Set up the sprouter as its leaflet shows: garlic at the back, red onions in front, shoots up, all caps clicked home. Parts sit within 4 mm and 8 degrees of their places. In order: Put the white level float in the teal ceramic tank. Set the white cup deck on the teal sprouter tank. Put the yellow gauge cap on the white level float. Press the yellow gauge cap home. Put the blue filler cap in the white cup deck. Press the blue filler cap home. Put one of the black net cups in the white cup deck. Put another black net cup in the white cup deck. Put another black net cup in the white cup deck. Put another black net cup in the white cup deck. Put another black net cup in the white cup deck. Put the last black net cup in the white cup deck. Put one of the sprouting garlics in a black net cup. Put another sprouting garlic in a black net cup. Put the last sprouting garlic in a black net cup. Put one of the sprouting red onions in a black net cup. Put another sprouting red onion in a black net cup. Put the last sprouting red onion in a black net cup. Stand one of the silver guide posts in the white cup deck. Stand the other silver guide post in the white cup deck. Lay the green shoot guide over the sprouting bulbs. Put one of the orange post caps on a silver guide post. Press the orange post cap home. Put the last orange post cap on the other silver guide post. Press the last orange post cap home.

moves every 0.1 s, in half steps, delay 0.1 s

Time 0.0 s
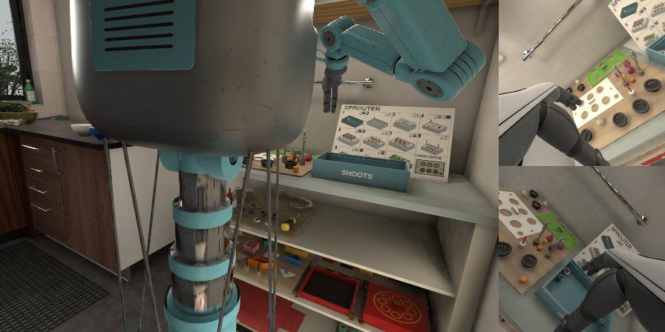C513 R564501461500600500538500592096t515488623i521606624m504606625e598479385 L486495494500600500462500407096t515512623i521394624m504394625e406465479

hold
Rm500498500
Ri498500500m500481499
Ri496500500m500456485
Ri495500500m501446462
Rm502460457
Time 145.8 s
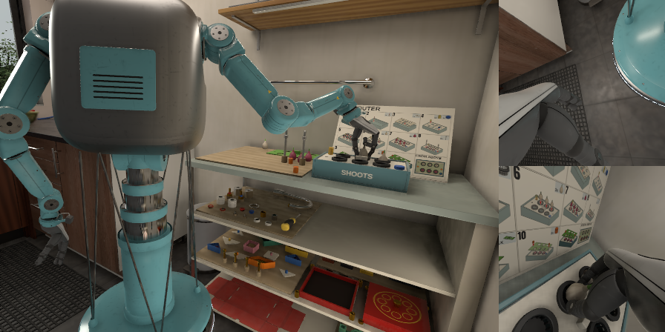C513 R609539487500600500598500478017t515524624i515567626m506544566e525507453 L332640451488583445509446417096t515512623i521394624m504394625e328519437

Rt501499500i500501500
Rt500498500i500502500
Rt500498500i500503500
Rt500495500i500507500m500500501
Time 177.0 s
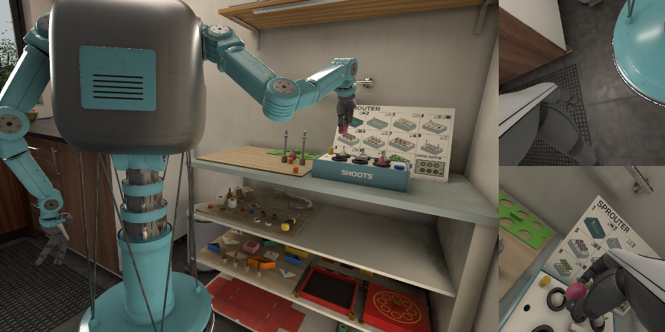C513 R591516490500600500561500579015t515526625i515568626m506544566e523496433 L332640451488583445509446417096t515512623i521394624m504394625e328519437

R541482407500464500500
R534522421498470500500
R525564439498478498500
R515586466498488498500
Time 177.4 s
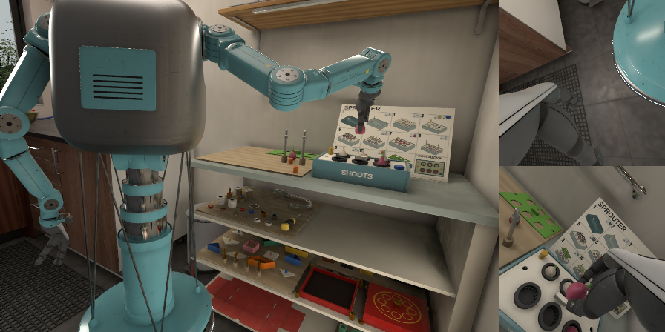C513 R598517472500600500542500591015t515526625i515568626m506544566e526488429 L332640451488583445509446417096t515512623i521394624m504394625e328519437

R506586488
R500570498498498500500
R500548500
R500524500
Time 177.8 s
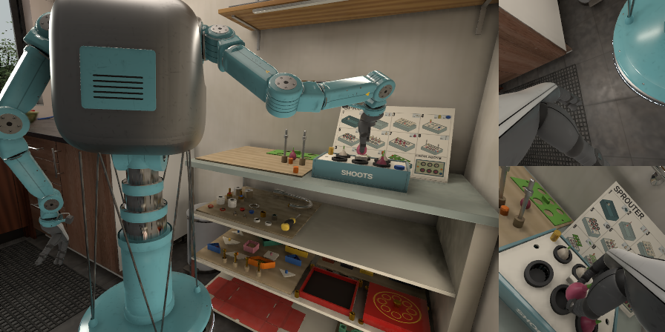C513 R599533469500600500538500593015t515526625i515568626m506544566e525493432 L332640451488583445509446417096t515512623i521394624m504394625e328519437

hold
hold
hold
R500508502
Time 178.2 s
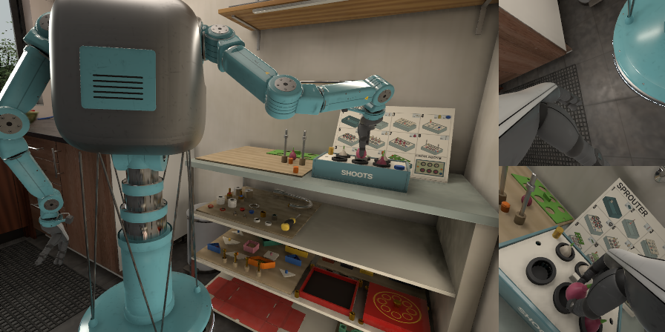C513 R599535469500600500538500593015t515526625i515568626m506544566e524494432 L332640451488583445509446417096t515512623i521394624m504394625e328519437

R500518502
R500522502
R500518502502500500500t501504499i500495499
R500512502t500501500i500498500
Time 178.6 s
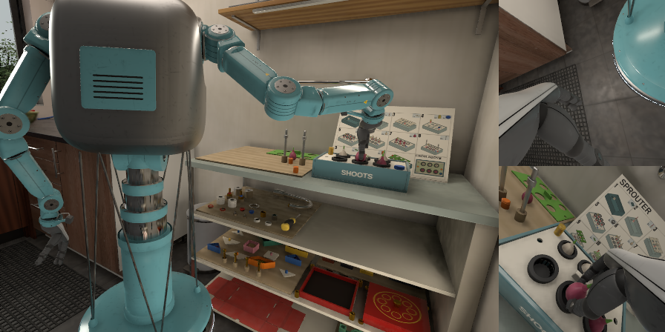C513 R599538469500600500538500593015t515526625i515568626m506544566e524495433 L332640451488583445509446417096t515512623i521394624m504394625e328519437

R500506500t500499500i500501500
Rt500499500
Rt500498500i500502500
Rt500497500i500503500
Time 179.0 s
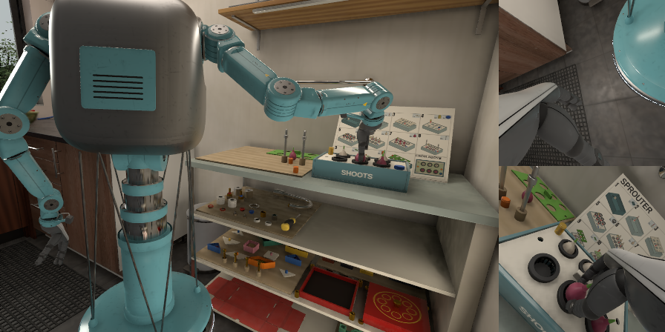C513 R599539469500600501538500593017t515525625i515570626m506544566e524496434 L332640451488583445509446417096t515512623i521394624m504394625e328519437

Rt500494500i500505500m500500501
Rt500492500i500505500m500500504
Rt500494500m500500506
Rt500498500m500500506
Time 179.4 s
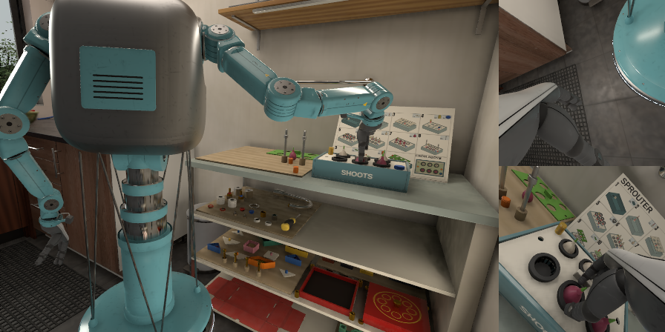C513 R599539469500600500538500593025t515518625i515574626m506543569e524496434 L332640451488583445509446417096t515512623i521394624m504394625e328519437

Rt500501500i500502500
R500492502i500503499m500500502
R500470502
R500446500
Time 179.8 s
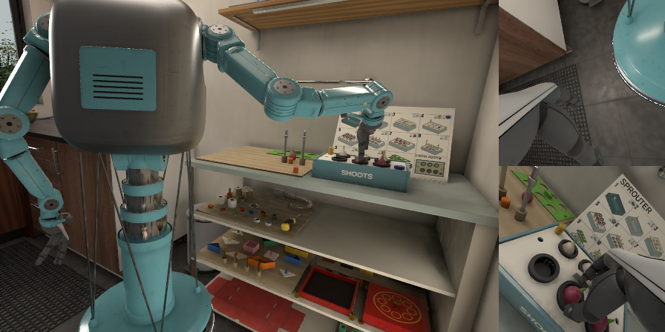C513 R599538469500600501538500593026t515518625i515575625m506543574e524495433 L332640451488583445509446417096t515512623i521394624m504394625e328519437

R500424500i499500500
R490422512500496500500t500499500i500500501
R473442543500482500500
R456468569500470500500
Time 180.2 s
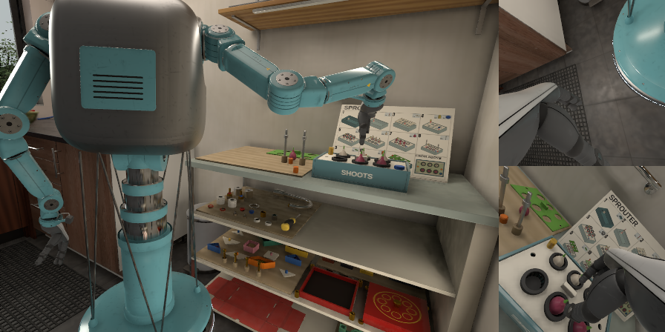C513 R598523471500600500536499593027t515518625i515577626m506543574e525491431 L332640451488583445509446417096t515512623i521394624m504394625e328519437

R445488586500464500500
R439500594500462500500
R437504596500460500500
R439504595500460502500
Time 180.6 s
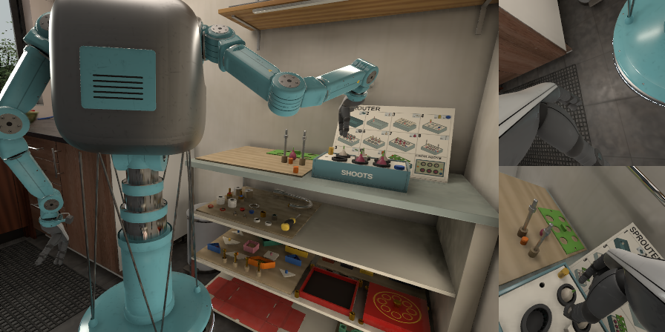C513 R586521490501600500510500599028t515517625i515577626m506543574e527492433 L332640451488583445509446417096t515512623i521394624m504394625e328519437

R439504594500460502500
R439504594500460502500
R439502594500460500500
R439502595502460500500
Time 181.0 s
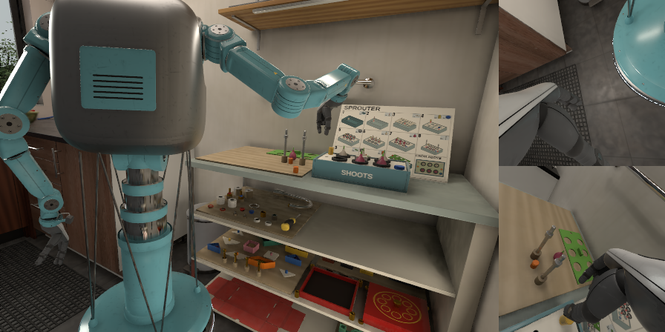C513 R573522509500600500481500598028t515517625i515577626m506543574e530493440 L332640451488583445509446417096t515512623i521394624m504394625e328519437

R439502594502460502500
R439508594500460502500
R441518593500460500500
R447534584500466500500
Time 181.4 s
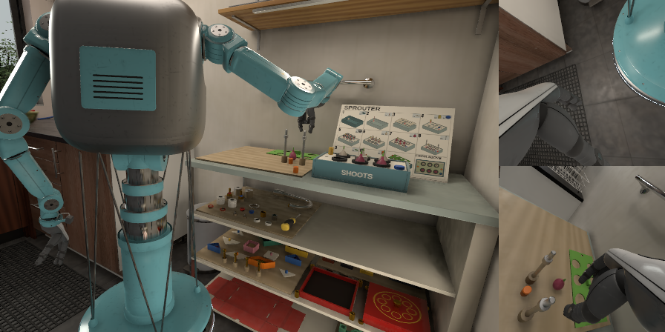C513 R561523529500600499453501588028t515517625i515577626m506543574e537492451 L332640451488583445509446417096t515512623i521394624m504394625e328519437

R460558560502476500500
R477572536502484502500
R489564515
R497542505
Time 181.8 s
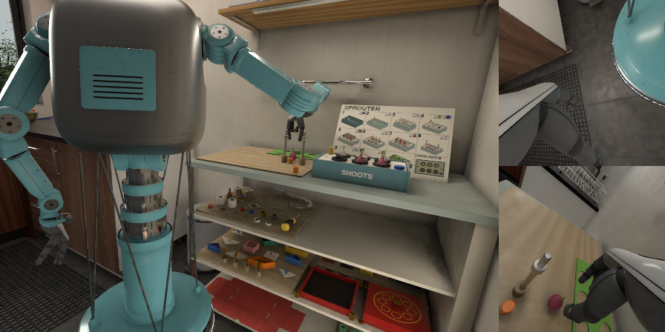C513 R553535541500600500439500579028t515517625i515577626m506543574e539493461 L332640451488583445509446417096t515512623i521394624m504394625e328519437

R500520500
hold
hold
R500518500
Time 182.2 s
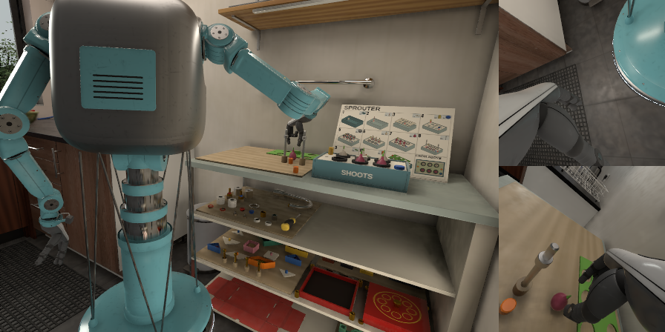C513 R553539541500600500439500579028t515517625i515577626m506543574e538495462 L332640451488583445509446417096t515512623i521394624m504394625e328519437

R502538500500500498500
R502554500
R502558500t500501500i500498500
R500552500t500506499i500494499m500500499
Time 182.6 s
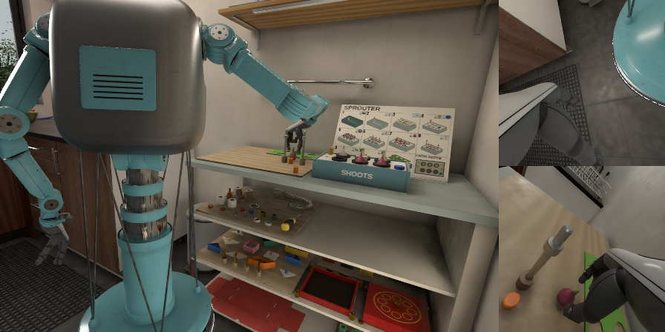C513 R553547541501600500439500579028t515517625i515576626m506543574e537497462 L332640451488583445509446417096t515512623i521394624m504394625e328519437

R500538500t500503500i500497500m500500501
R500520500t500501500
R500506500i500501500
hold
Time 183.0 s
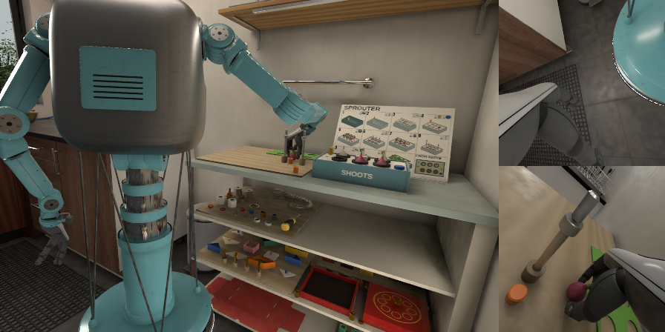C513 R554554541501600500439500579023t515520625i515573626m506543574e535499463 L332640451488583445509446417096t515512623i521394624m504394625e328519437

Rt500503500i500496500
Rt500505500i500495500
Rt500505500i500495500
Rt500505500i500494500
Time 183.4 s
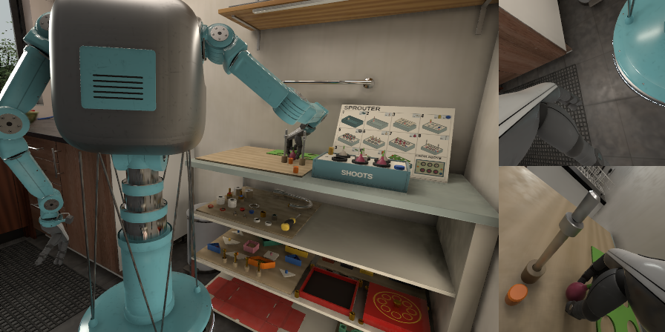C513 R554554541501600500439500579018t515523625i515570626m506543575e535500463 L332640451488583445509446417096t515512623i521394624m504394625e328519437

Rt500502499i500497499
Rt500504499i500495499m500500497
hold
Rt500506499i500494499m500500497
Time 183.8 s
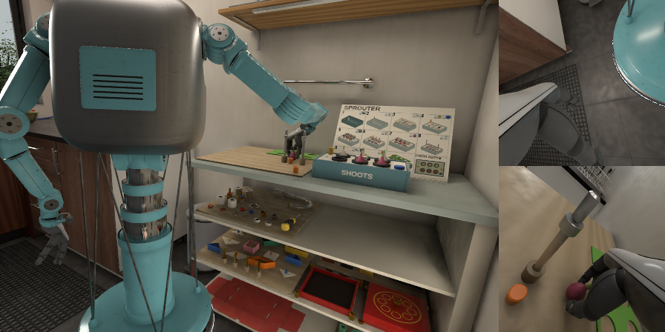C513 R553554541501600500439500579017t515524624i515568626m507543573e535500463 L332640451488583445509446417096t515512623i521394624m504394625e328519437

Rm500500497
R500498500
R500494500t501507499i501495499m500500497
R500490500m500500497
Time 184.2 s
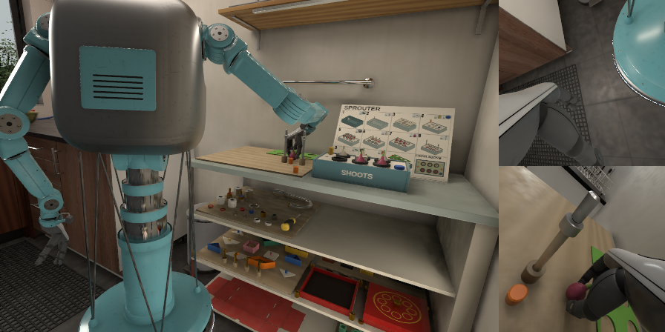C513 R553554541501600500439500579017t515524624i515568625m507544570e535499463 L332640451488583445509446417096t515512623i521394624m504394625e328519437

R500490500
Rt500506499i501494499
hold
hold
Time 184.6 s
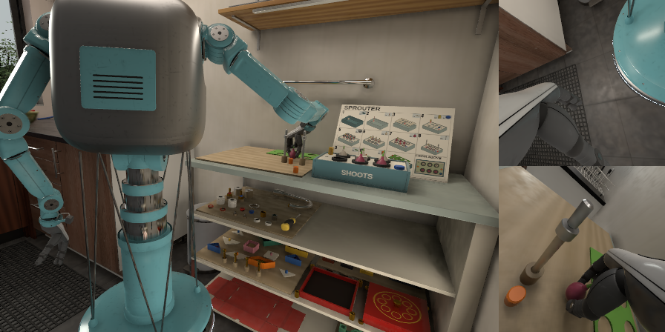C513 R553552541501600500439500579016t515525624i515568626m507544567e535499463 L332640451488583445509446417096t515512623i521394624m504394625e328519437

R500478500
R500452500
R500428498
R503416493
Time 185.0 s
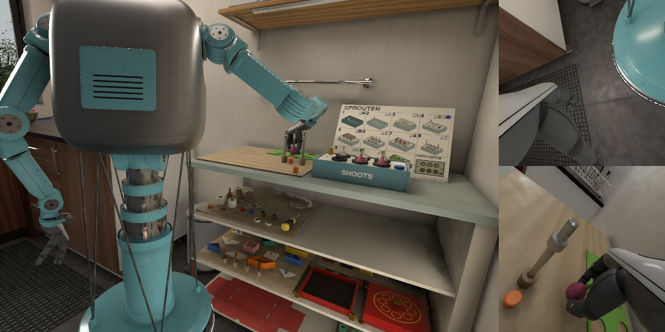C513 R553546541501600500439500579016t515525624i515568626m507544567e536498462 L332640451488583445509446417096t515512623i521394624m504394625e328519437

R507412486500502502500e517468486
R511414477500504502500
R517418465498506500500
R524426452498508500500
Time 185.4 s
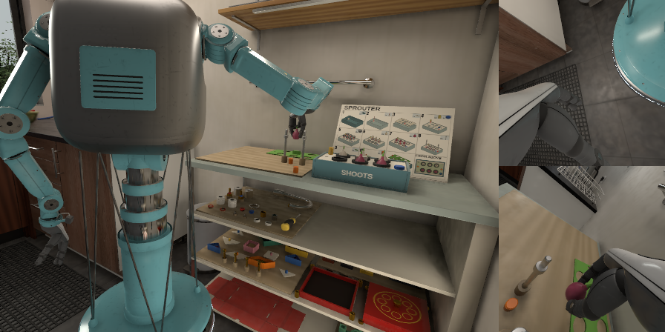C513 R555527537500600501441500581016t515525624i515568626m507544567e539492459 L332640451488583445509446417096t515512623i521394624m504394625e328519437

R533438435500510500500
R541452417500512500500
R547470406498514500500
R550488401498516502500
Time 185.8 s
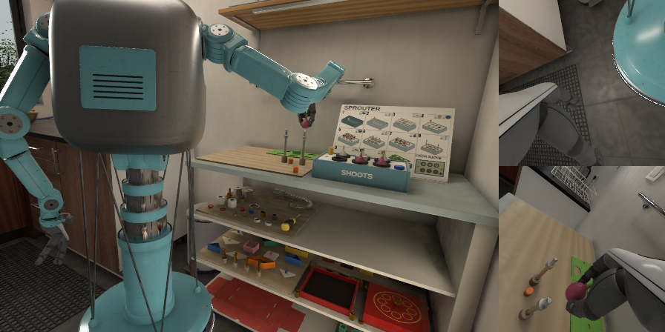C513 R563515522501600501447500585016t515525624i515568626m507543567e538490452 L332640451488583445509446417096t515512623i521394624m504394625e328519437

R551502398498516502500
R551510398498516500500
R551514398500516498500
R551518398500516498500
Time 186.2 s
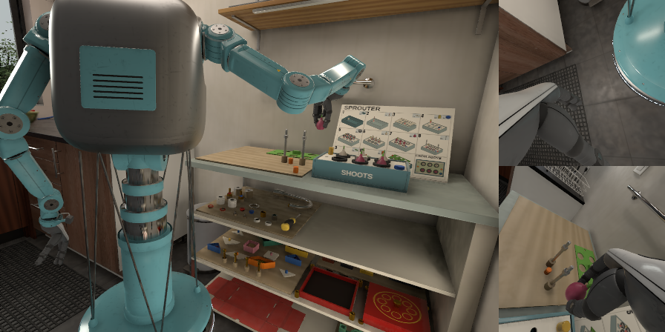C513 R573515501500600500458500591016t515525624i515568626m507543567e534490443 L332640451488583445509446417096t515512623i521394624m504394625e328519437

R548526403498516500500
R545540410498514500500
R534562431498510500500
R521574456498506498500
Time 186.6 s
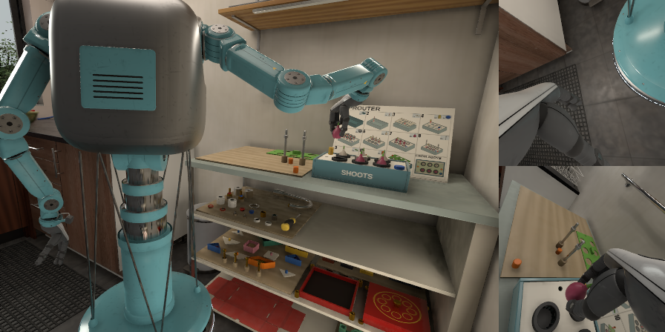C513 R583522481499600500468499595016t515525624i515568626m507543567e531490436 L332640451488583445509446417096t515512623i521394624m504394625e328519437

R510568481
R505548493500502498500
R500526500
R500508500
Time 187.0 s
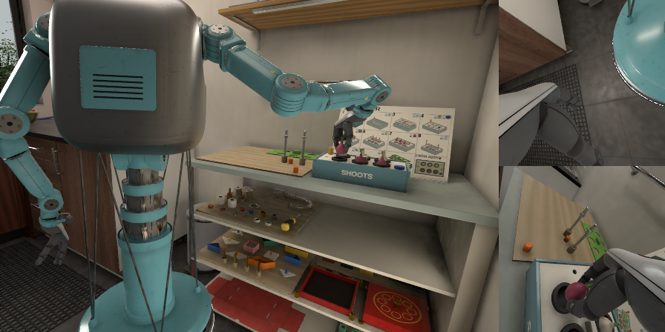C513 R585534477500600500470500595016t515525624i515568626m507543567e529492437 L332640451488583445509446417096t515512623i521394624m504394625e328519437

hold
hold
R498508502
R498518502
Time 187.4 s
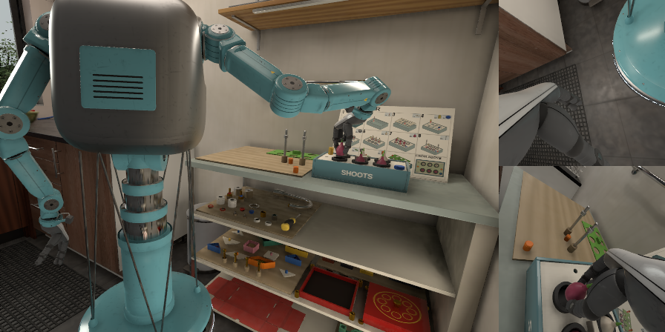C513 R585535478500600500470500595016t515525624i515568626m507543567e529493437 L332640451488583445509446417096t515512623i521394624m504394625e328519437

R498522500
R500518500t500504499i501495499
R500512500t500502500i500498500
R500506500t500499500i500501500
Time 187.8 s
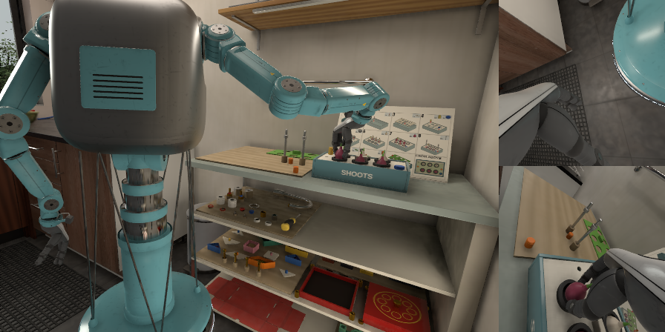C513 R584539478500600500470500595016t515524624i515568626m507543567e528494437 L332640451488583445509446417096t515512623i521394624m504394625e328519437

R500504500t500499500i500502500
Rt500498500i500503500
Rt500498500i500504500
Rt500495500i500508500m500500501
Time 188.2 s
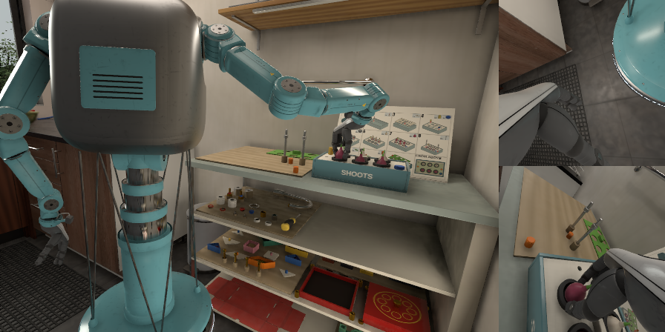C513 R584539478500600500470500595019t515522625i516569625m507543567e528494438 L332641451488583445509446417096t515512623i521394624m504394625e328519437

Ri499509500m500500504
R500494500t500497500i499508500m500500505
R500478500i500502500m500500505
R500460500i500499500
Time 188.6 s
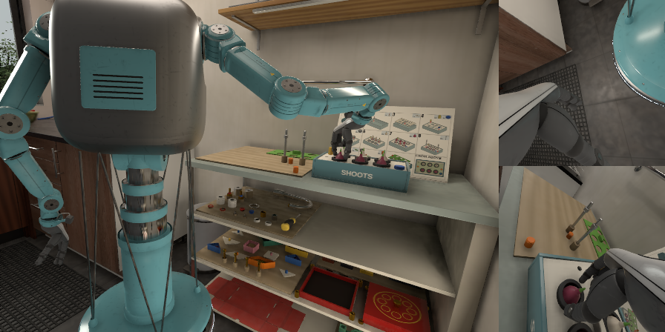C513 R585538478500600500470500595028t515518625i515578625m507543571e528494438 L332640451488583445509446417096t515512623i521394624m504394625e328519437

R500446502i500498500m500500502
R500446500t500501500i500498500
R500456500
R500472500
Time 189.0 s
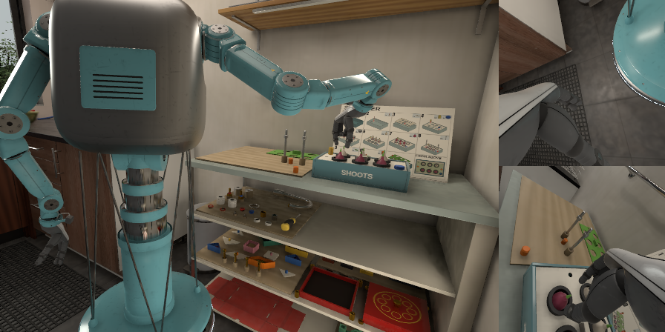C513 R584528478500600500470500595027t515518625i515576625m507543574e529491436 L332640451488583445509446417096t515512623i521394624m504394625e328519437

hold
hold
hold
hold
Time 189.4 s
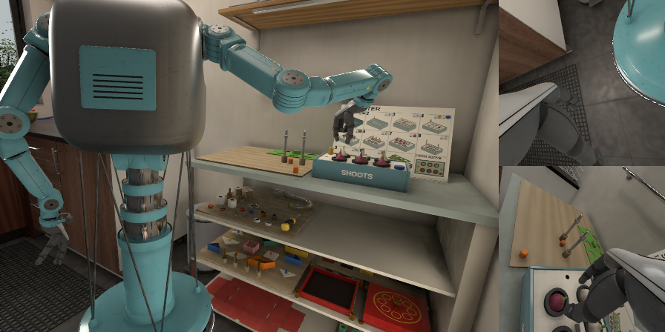C513 R585526478500600500470500595026t515518625i515575625m507543574e530490436 L332640451488583445509446417096t515512623i521394624m504394625e328519437

hold
Rt500497500i501504501m499500504
Rt500489501i503513502m499504521
Rt500478500i504522500m498526542
